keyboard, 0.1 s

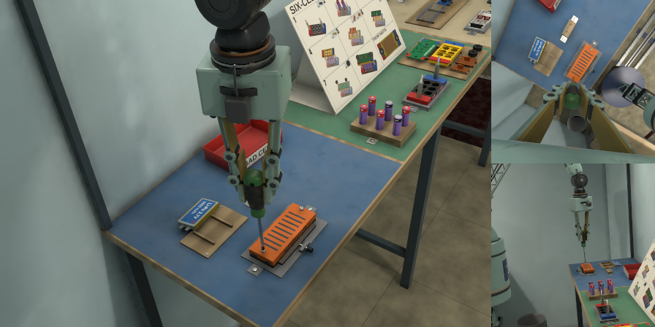R -31 576 642, 0 100 -1, 97 0 -24, 30. Base. Camera 771, -5 63 77, 100 8 0

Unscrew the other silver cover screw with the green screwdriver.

> q9 x30
